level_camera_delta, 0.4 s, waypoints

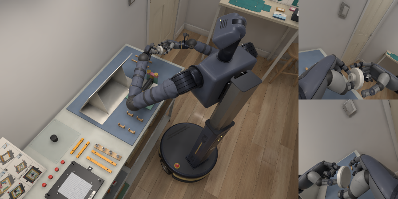R 127 1038 1179, -81 34 -48, -50 5 87, 53, tips 15 0 124, 15 93 125, 6 43 74, -10 40 66, -21 39 59. L 93 1033 1162, 74 50 45, 52 0 -86, 12, tips 15 -26 124, 16 -61 125, 7 -45 63, -10 -43 56, -22 -42 51. Base. Camera 1194, 3 82 57, 100 -4 0

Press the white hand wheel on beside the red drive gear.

R496500497500500500495t500506500i500495500m500501499l500500501 L500500500500500500488t501493498i501507499m500500500r500501501l501501501 B500500500
